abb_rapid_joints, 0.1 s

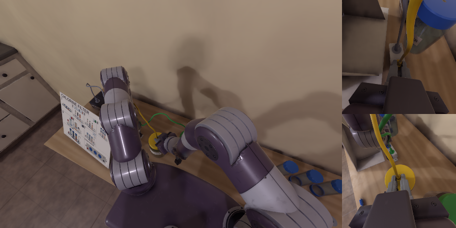R joints -61 19 40 108 -12 -32 4, 259 221 172, 24 66 -71, 94 -35 0, 12. L joints 41 54 21 120 27 -58 10, 295 509 61, 19 68 -70, 96 -26 1, 12. Torso joints 804. Base. Camera 6 31 829, 53 25 -81, 42 -91 0
T_ROB_R: MoveAbsJ [-61.0,19.1,40.1,107.9,-11.8,-32.0,3.8], vmax, fine, tool0;
T_ROB_R: g_MoveTo 12.4;
T_ROB_L: MoveAbsJ [41.2,53.9,20.7,120.2,27.1,-58.1,10.3], vmax, fine, tool0;
T_ROB_L: g_MoveTo 12.4;
Set_torso [803.6];
Set_base [0.0,0.0,0.0];

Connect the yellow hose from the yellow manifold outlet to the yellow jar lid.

T_ROB_R: MoveAbsJ [-61.0,19.5,40.1,107.6,-11.8,-31.8,3.8], vmax, fine, tool0;
T_ROB_R: g_MoveTo 0.0;
T_ROB_L: MoveAbsJ [41.3,54.2,20.6,119.9,27.0,-57.8,10.2], vmax, fine, tool0;
T_ROB_L: g_MoveTo 0.0;
Set_base [0.1,0.0,0.0];
